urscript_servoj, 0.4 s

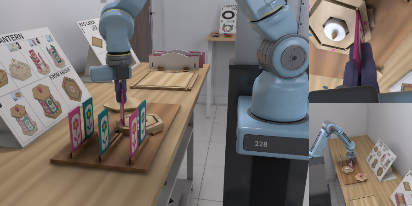R joints 72 28 4 117 -15 41 -106, 218 -414 105, -1 -1 -100, 50 -86 0, 2. Torso joints 488. Camera 968 -120 356, -91 -25 -32, -25 97 -3
servoj([1.2620, 0.4888, 0.0770, 2.0399, -0.2611, 0.7096, -1.8426])
rq_move(249)
set_torso([0.488])

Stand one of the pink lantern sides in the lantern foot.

servoj([1.2609, 0.5023, 0.0758, 2.0448, -0.2572, 0.6881, -1.8348])
rq_move(255)
